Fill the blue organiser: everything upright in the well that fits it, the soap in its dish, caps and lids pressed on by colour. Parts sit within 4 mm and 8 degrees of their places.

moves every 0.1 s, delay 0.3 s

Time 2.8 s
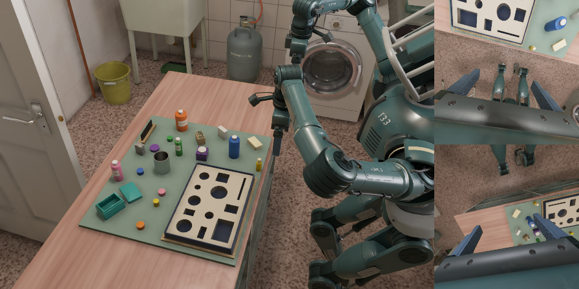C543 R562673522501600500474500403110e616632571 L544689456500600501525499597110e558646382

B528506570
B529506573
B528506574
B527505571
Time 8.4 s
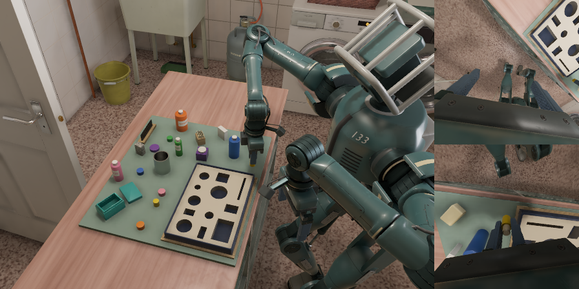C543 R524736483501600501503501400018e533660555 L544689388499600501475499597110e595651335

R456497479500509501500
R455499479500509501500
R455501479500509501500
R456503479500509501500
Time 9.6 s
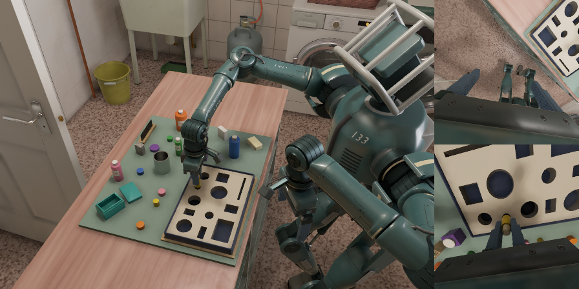C543 R483741463501600501474501403018e519664525 L544689388499600501475499597110e595651335

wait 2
R500501500
R499502501
R499504501
R500505501
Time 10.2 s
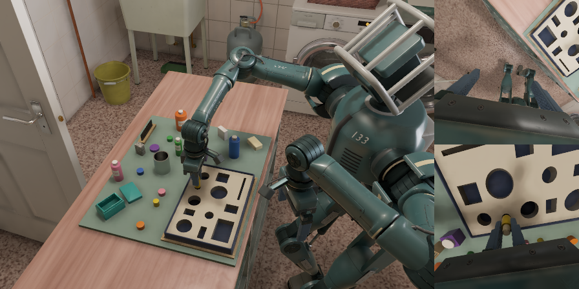C543 R483741463501600501474501403018e519665525 L544689388499600501475499597110e595651335

R500506500
R500506500
R500506500
R500505500
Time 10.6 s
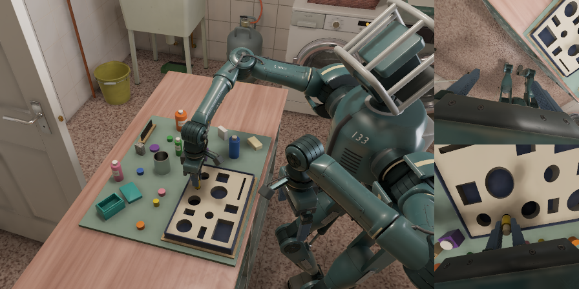C543 R483743463501600501474501403018e519666525 L544689388499600501475499597110e595651335

R500505500
R500506500
R500506500
R500506500
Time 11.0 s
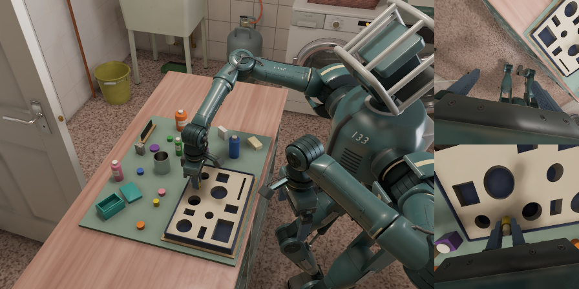C543 R483745463501600501474501403018e519667524 L544689388499600501475499597110e595651335

R500504500
R500502500
hold
hold
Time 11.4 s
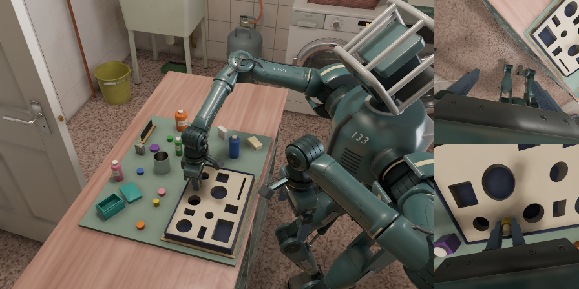C543 R483748463501600501474501403018e519668524 L544689388499600501475499597110e595651335

R500500500500500500511
hold
hold
hold
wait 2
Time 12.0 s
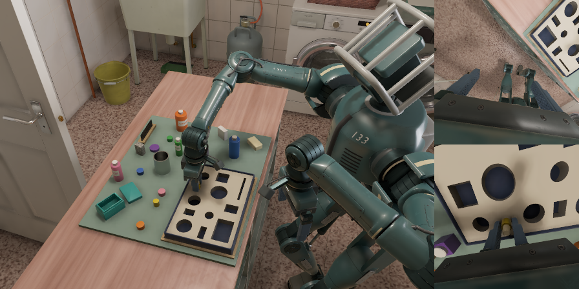C543 R483748463501600501474501403029e519668524 L544689388499600501475499597110e595651335

R500489501
R499477503500501500500
R496467510500502500500
R493463519500503500515
R487471532500505500500
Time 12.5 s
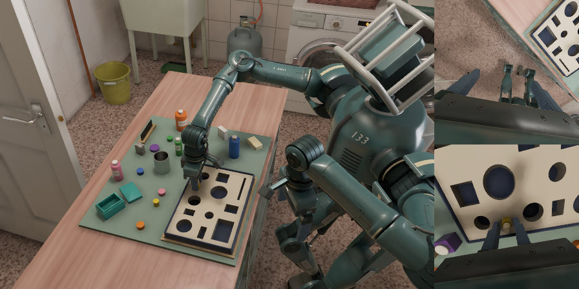C543 R483743464501600501474501403029e519666525 L544689388499600501475499597110e595651335

R483483542500507499500
R481491548500507499500e509497526
R480495549500507500500
R480496549500508500500
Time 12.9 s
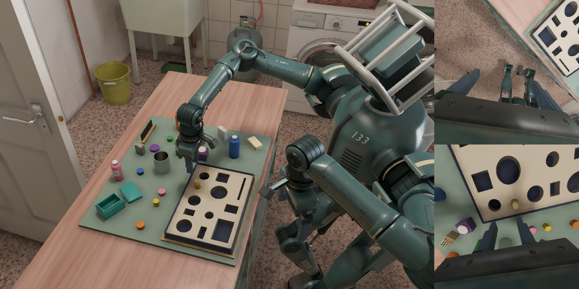C543 R477730479501600500466501406044e522662535 L544689388499600501475499597110e595651335

R480497548500508500500
R482499544501506500500
R485501538501505500500
R489506525500504501500
